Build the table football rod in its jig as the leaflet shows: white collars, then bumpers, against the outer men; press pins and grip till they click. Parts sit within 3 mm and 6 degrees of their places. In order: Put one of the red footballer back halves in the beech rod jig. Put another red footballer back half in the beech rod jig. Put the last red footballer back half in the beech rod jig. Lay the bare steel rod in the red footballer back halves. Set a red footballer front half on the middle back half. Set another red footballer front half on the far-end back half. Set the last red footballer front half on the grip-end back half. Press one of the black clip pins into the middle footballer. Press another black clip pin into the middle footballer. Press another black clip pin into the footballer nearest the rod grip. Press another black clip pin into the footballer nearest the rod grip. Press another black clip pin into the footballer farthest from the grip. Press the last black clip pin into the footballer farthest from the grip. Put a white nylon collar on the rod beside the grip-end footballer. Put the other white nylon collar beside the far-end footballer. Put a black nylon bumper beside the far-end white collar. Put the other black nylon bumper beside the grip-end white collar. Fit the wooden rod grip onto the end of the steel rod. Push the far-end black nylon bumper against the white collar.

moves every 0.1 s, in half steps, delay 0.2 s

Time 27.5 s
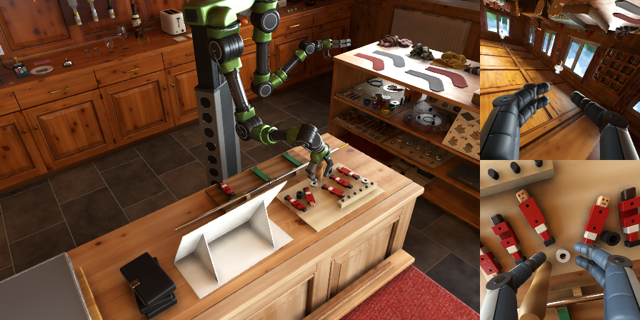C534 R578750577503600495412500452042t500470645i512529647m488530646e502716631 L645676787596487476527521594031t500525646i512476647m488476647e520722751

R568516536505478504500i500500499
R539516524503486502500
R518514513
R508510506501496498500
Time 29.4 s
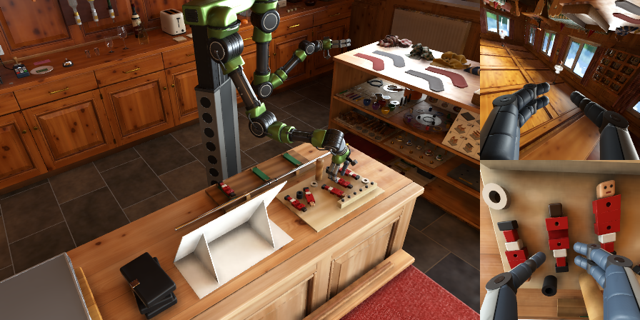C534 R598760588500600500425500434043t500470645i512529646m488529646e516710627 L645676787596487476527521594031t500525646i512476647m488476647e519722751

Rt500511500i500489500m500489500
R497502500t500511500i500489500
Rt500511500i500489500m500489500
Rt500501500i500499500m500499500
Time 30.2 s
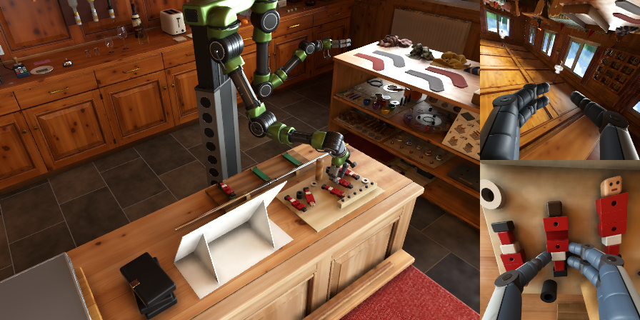C534 R598762588500600500425500434024t500479645i512521647m488519646e516710627 L645676787596487476527521594031t500525646i512476647m488476647e519722751

hold
Ri500490498m500497500
Rm500497499
Rt500508498i500489497m500496499
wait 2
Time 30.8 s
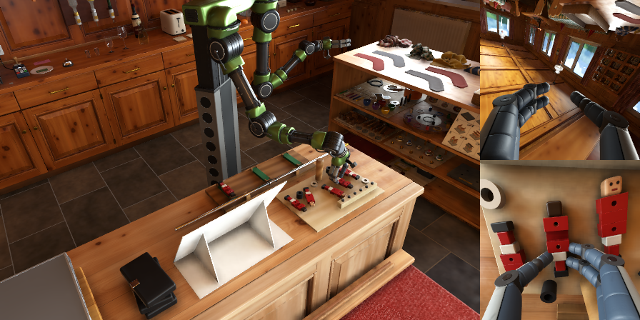C534 R598762588500600500425500434020t500481644i512521647m488516645e516711627 L645676787596487476527521594031t500525646i512476647m488476647e519722751

R502486504497498500500
R508470509494494498500
R519446524486486495500
R528428546480478490500
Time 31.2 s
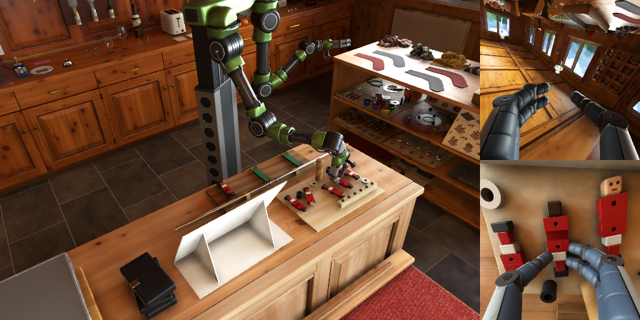C534 R598762588500600500425500434020t500481645i512521647m488515645e516711627 L645676787596487476527521594031t500525646i512476647m488476647e519722751

R536408576472468487500
R535398603470464480500
R516402619477470468500
R488418623491482456500
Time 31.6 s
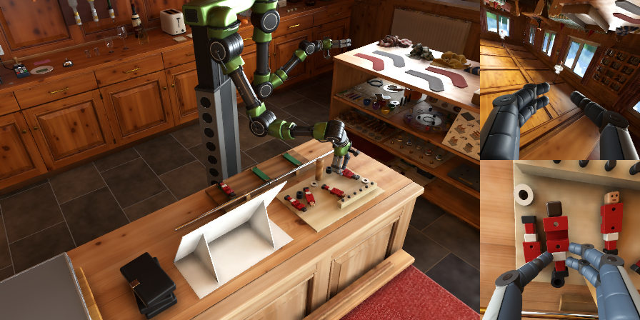C534 R603752594505599490433496426020t500481645i512521647m488515645e516712631 L645676787596487476527521594031t500525646i512476647m488476647e519722751

R452432619505492449500
R427448612513498452500 L496498499
R408482614517498477500
R400518615517498507500
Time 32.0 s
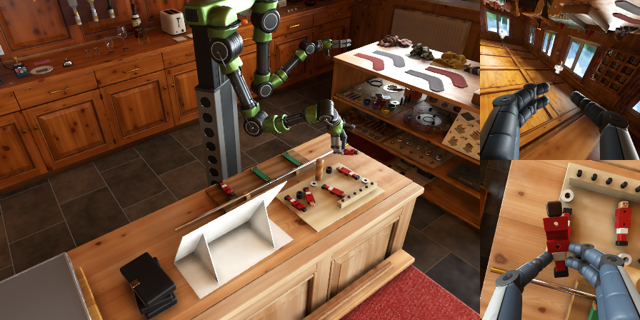C534 R604738613527595483442502418020t500481645i512521647m488515645e506718642 L645676787596487476527521594031t500525646i512476647m488476647e519722751

R403544607516498529500
R410554595515498541500
R420550575510500540500
R431540556507500535500
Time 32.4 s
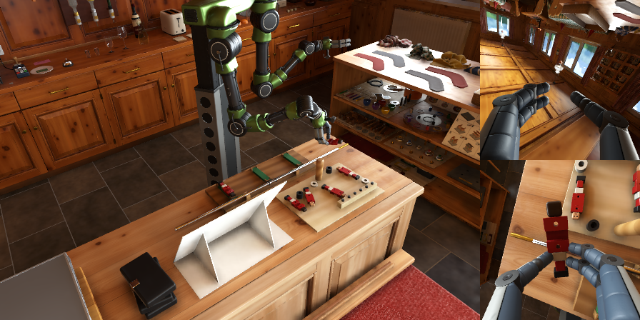C534 R589738631531595492443511418020t500481645i512521647m488515645e488722651 L645676787596487476527521594031t500525646i512476647m488476647e519722751

R454524535505500524500
R474512518
hold
hold
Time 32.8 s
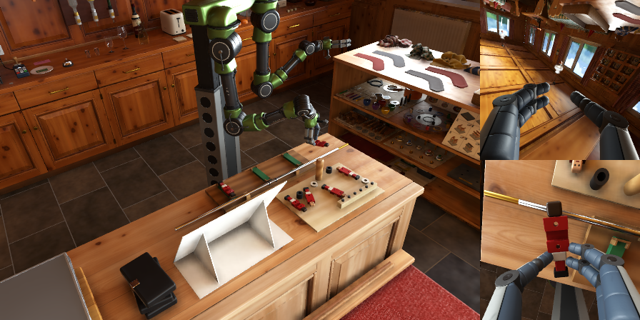C534 R577745641512599496442504419020t500481645i512521647m488515645e484722653 L645676787596487476527521594031t500525646i512476647m488476647e519722751

hold
hold
B500498497
B501493486
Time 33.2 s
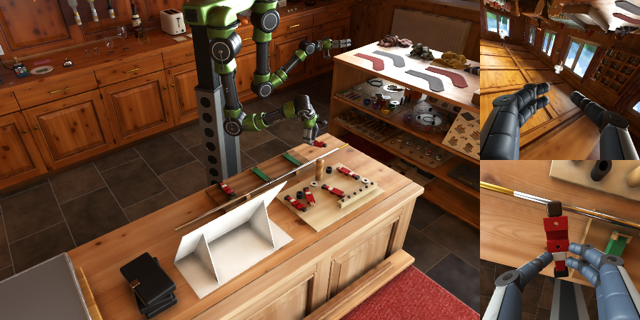C534 R576746642509600497442503419020t500481645i512521647m488515645e484722653 L645676787596487476527521594031t500525646i512476647m488476647e519722751

B501485472
B501477458
B502470446
B502465437
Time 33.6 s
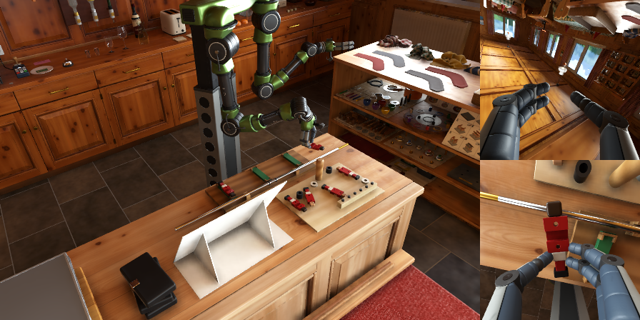C534 R571746634509600496437503422020t500481645i512521647m488515645e480722650 L648677775595487470532522592031t500525646i512476647m488476647e520722747

B501462431
B501461428
B501462428
Rm500495499 B501464432
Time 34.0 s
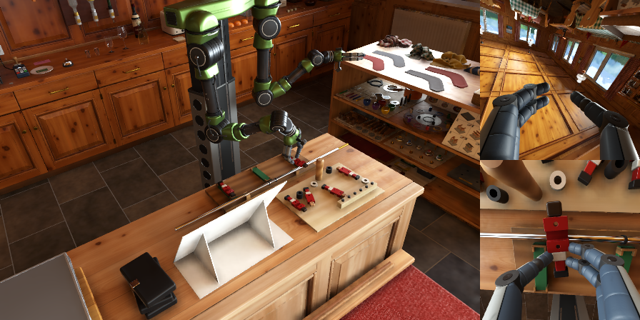C534 R546746603508600495423503436020t500481645i512521647m488515645e462722639 L650676726587487452550521584031t500525646i512476647m488476647e519722726

B501468439
B501473449
B501479460
B501486474
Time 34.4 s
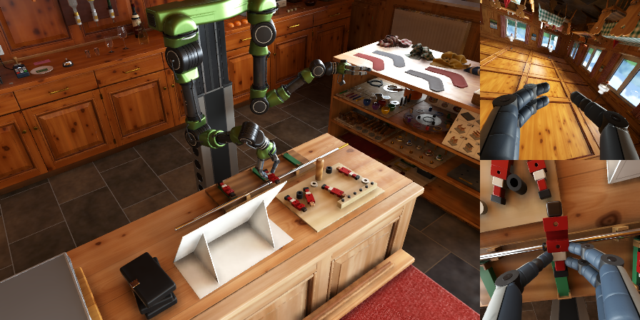C534 R517746579507599493412503452020t500481645i512521647m488515645e441722631 L642676679576487436565521573031t500525646i512476647m488476647e514722705

B501494489
hold
hold
hold
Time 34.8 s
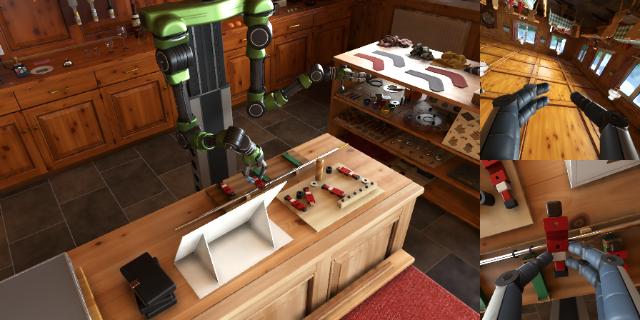C534 R506746573507599493409504458020t500481645i512520647m488515645e431722629 L637676664571487431570521569031t500525646i512476647m488476647e511722696

hold
hold
hold
hold
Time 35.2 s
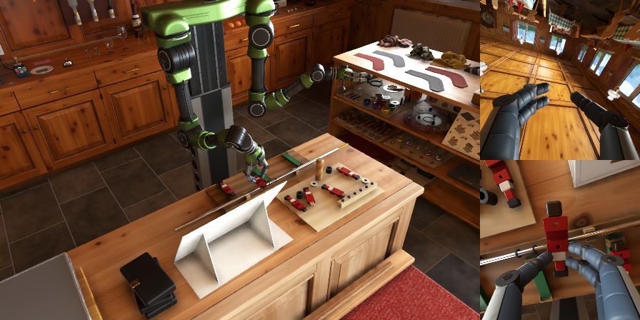C534 R507746573507599493409503458020t500481645i512520647m488515645e432722629 L639676665572487431570521568031t500525646i512476647m488476647e511722696

hold
hold
R501498523502496501500
R502498548505492504500
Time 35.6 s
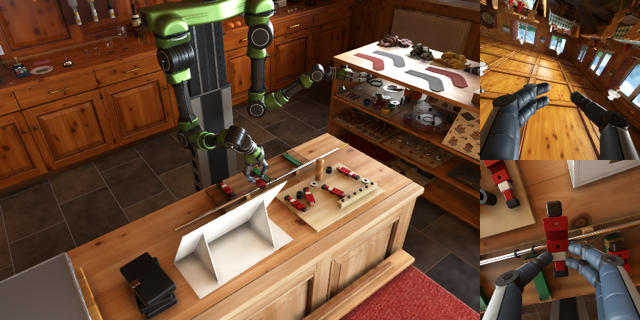C534 R507746573507599493409503458020t500481645i512520647m488515645e432722628 L638676665572487431570521569031t500525646i512476647m488476647e511722696

R507498582507484508500
R507498605508478509500
R508500610508476509500
R506504599507478508500
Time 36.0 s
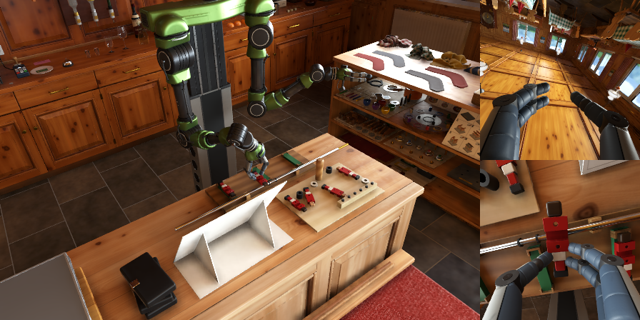C534 R507746581505600495412502453020t500481645i512520647m488515645e431723630 L638676665572487431570521569031t500525646i512476647m488476647e511722696

R505510571505484506500
R501514543
R499514522503496502500
R499510512t500507498i500489496m500495497
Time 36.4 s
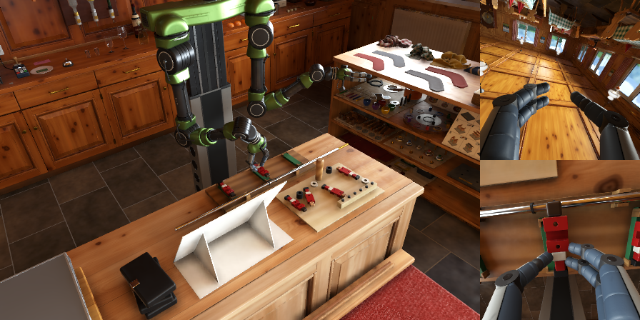C534 R509747596500600499417500444020t500481645i512520647m488515645e428723632 L638676665572487431570521569031t500525646i512476647m488476647e511722696

R500506507
hold
hold
hold
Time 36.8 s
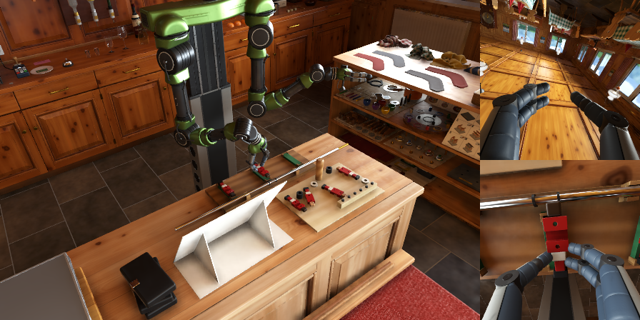C534 R509749598500600500418500443020t500481645i512520646m488514644e427723633 L638676665572487431570521568031t500525646i512476647m488476647e511722696

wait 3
R491498486
R486498472
R483498460
R484500461
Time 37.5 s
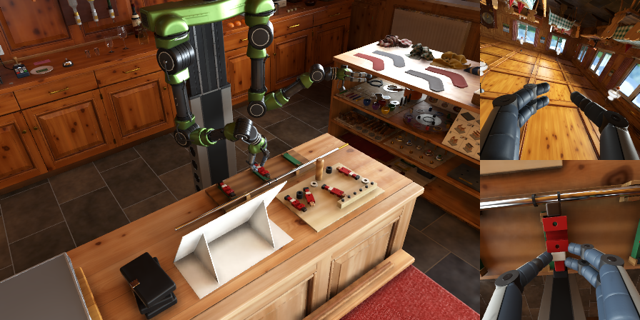C534 R509749598500600500418500443019t500480645i512520646m488514644e427723633 L638676665571487431570521568031t500525646i512476647m488476647e511722696

R487500473
R491500486
hold
Ri500490497m500497499
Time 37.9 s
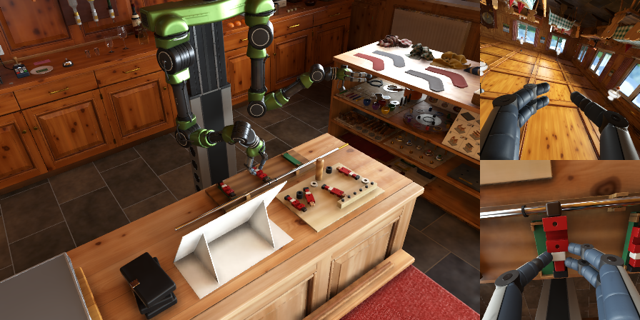C534 R507749592500600500418500443019t500480645i512520646m488514644e428723632 L638676665572487431570521568031t500525646i512476647m488476647e511722696

hold
hold
R502500521495500494500
R507502540490500490500
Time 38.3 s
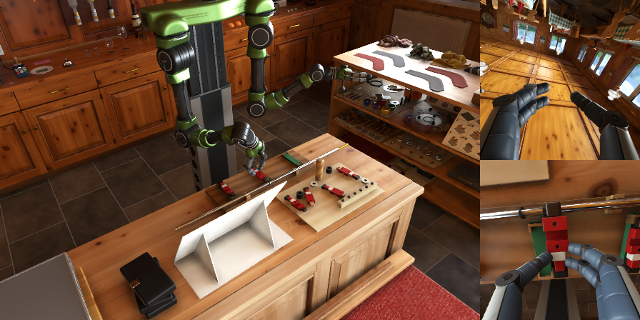C534 R506749591500600500418500443020t500480645i512520646m488514644e429723632 L638676665572487431570521569031t500525646i512476647m488476647e511722696

R507506558485500486500
R508510560484500485500
R505516554485500486500
R505522541488500489500
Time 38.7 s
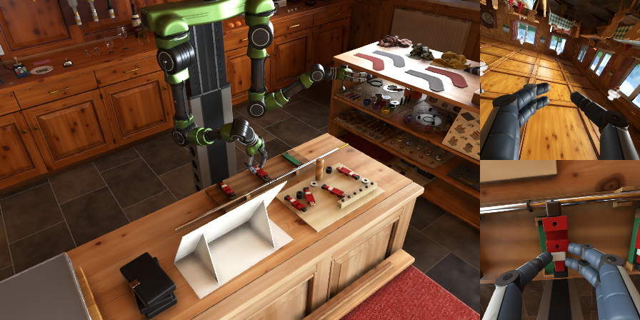C534 R507749597505600494418501443020t500480645i512520646m488514644e424722635 L638676665572487431570521569031t500525646i512476647m488476647e511722696

R504524525
R502524514
R498520509
R495516506501500498500
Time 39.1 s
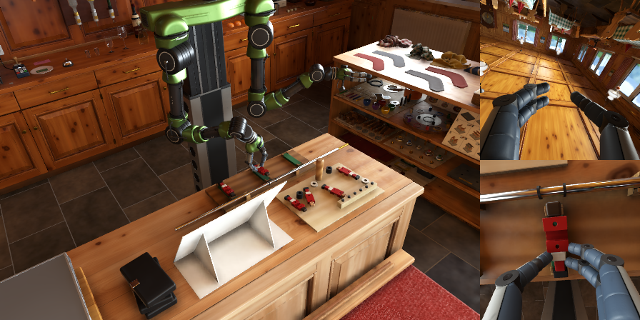C534 R508753603510599488418501443020t500480645i512520646m488514644e416722639 L638676665572487431570521568031t500525646i512476647m488476647e511722696

R495512506504500501500
R496508502508500503500
R500506500510500507500
R498506499510500507500t500506498i500492498m500498499
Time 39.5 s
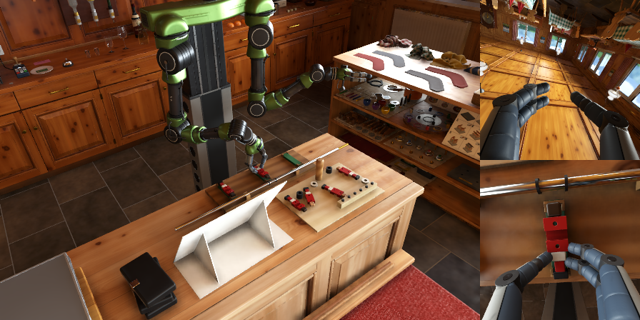C534 R508756604510599489418502443020t500481645i512520646m488514644e414721640 L638676665572487431570521568031t500525646i512476647m488476647e511722696

R498504499508500506500t500502499i500497499m500499500
Rt500499500i500501500m500501500
Rt500498500i500502500m500503500
Rt500497500i500504500m500504500
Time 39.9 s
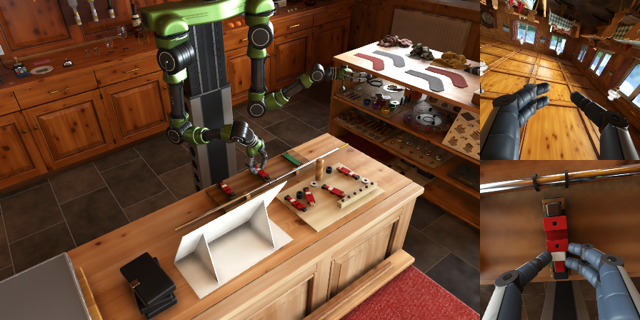C534 R508756604506600494418502443020t500480645i512520646m488514644e417722639 L638676665572487431570521569031t500525646i512476647m488476647e511722696

Rt500496500i500504500m500505500
Rt500491500i500507500m500510502
Rt500493500m500510502
Rm500509502
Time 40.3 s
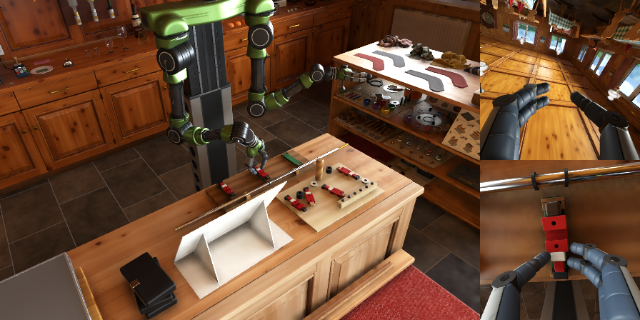C534 R508757604506600495418502443029t500476645i512524646m488519644e418722638 L638676665572487431570521568031t500525646i512476647m488476647e511722696

Ri500502500
R499498502
R499492502
R499484502
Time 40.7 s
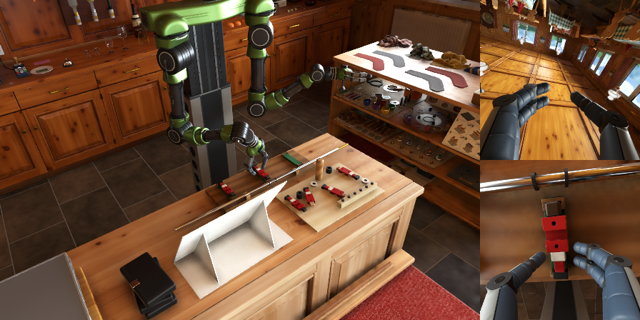C534 R508757604506600495418502443042t500470645i512529646m488528646e418722638 L638676665572487431570521568031t500525646i512476647m488476647e511722696

R499474502
R497468500
R497472500m500501500
R497478500
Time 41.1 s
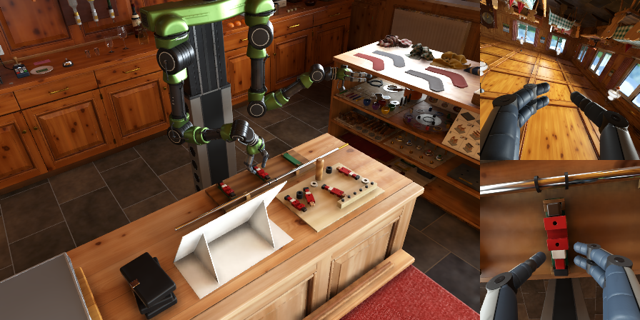C534 R508754604506600495418502443042t500470645i512529646m488529646e418722638 L638676665572487431570521568031t500525646i512476647m488476647e511722696

hold
hold
R499496502
hold
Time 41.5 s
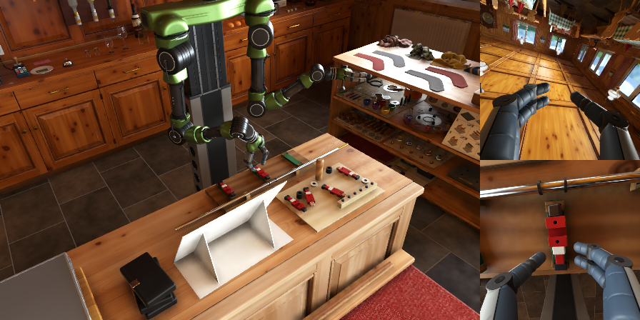C534 R508751604506600495418502443043t500470645i512529646m488529646e419722638 L638676665572487431570521569031t500525646i512476647m488476647e511722696

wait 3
R503502500502500511500
R506504499502498521500
R507506500503498527500
R507510500503498527500
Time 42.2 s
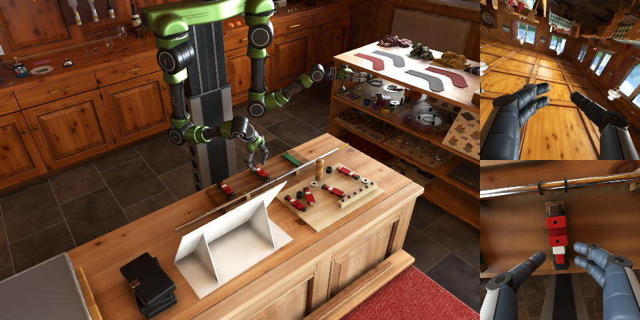C534 R508751604505600495418501443043t500470645i512529646m488529646e420722637 L638676665572487431570521568031t500525646i512476647m488476647e511722696

R504514501
R502518501
R499518502
R497516500
